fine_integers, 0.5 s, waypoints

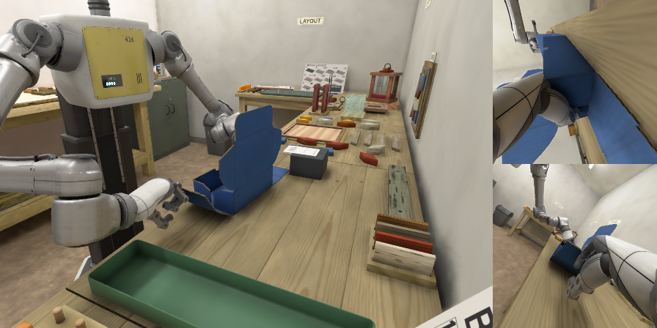R 585 -222 54, -1 61 -79, -2 79 61, 11, tips 17 32 122, 18 70 123, 7 47 80, -11 44 71. L 619 113 31, 85 4 -52, -5 100 -1, 0, tips 18 -44 133, 26 -57 135, 7 -57 134, -11 -47 60. Base. Camera 1046 -610 407, -52 77 -37, 83 56 0
58482,-22210,5353,356,-29714,-10065,1079,1653,3163,12248,1811,7017,12318,706,4708,8034,-1072,4357,7112,61855,11313,3098,-571,21154,227,0,1763,-4439,13300,2620,-5711,13507,703,-5669,13411,-1071,-4685,6019,0,0,0

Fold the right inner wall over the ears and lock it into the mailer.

58344,-19665,4309,200,-29337,-11119,2296,1493,2202,12249,1652,7943,12367,704,4717,8051,-1071,4374,7102,61977,11392,2480,-555,21033,274,0,2262,-8136,11101,2039,-3724,12504,483,-3895,12324,-1070,-4693,6022,4,4,6
